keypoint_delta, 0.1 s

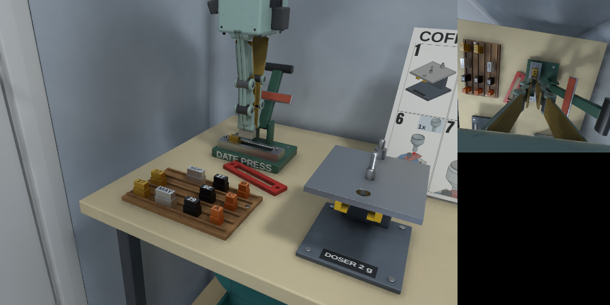R 45 231 667, 0 100 0, 49 0 87, 11. Camera 324, 1 42 91, 100 -2 0

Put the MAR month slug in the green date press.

R499499500507500509496500491
